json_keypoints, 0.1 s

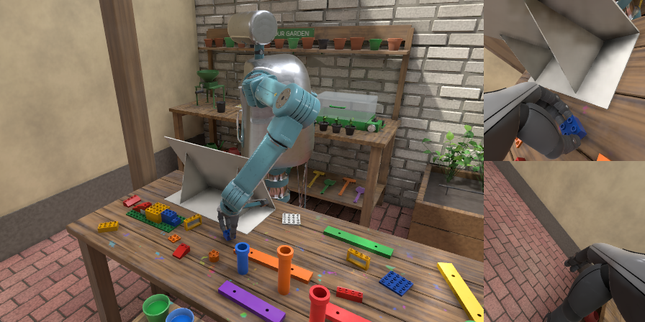R 99 -580 217, 0 0 -100, 97 -26 0, 96, tips 15 -12 123, 21 106 124, 4 106 125. L 157 473 38, 0 0 -100, -53 85 0, 25, tips 16 -26 124, 24 -66 125, 6 -66 125. Base. Camera 34 1312 654, 8 -91 -40, -100 -8 -2
{"right": {"points": [98.7, -579.9, 337.2, 42.6, -565.0, 217.2, 154.7, -595.1, 217.1], "thumb": [15.0, -12.0, 123.1], "index": [21.2, 105.6, 124.2], "middle": [4.0, 106.3, 125.3]}, "left": {"points": [157.7, 473.6, 157.9, 145.6, 492.5, 37.8, 169.4, 454.2, 37.9], "thumb": [15.6, -26.2, 123.8], "index": [24.3, -66.3, 125.1], "middle": [6.1, -66.3, 125.0]}, "base": [0.0, 0.0, 0.000]}

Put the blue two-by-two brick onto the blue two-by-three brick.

{"right": {"points": [98.4, -580.3, 336.7, 42.4, -565.4, 216.7, 154.4, -595.5, 216.7]}, "left": {"points": [173.3, 471.3, 197.2, 164.3, 483.4, 77.2, 182.0, 458.5, 77.3], "thumb": [19.3, -62.3, 108.1], "index": [21.6, -47.8, 119.0], "middle": [5.3, -47.8, 117.0]}, "base": [-0.1, 0.0, 0.000]}
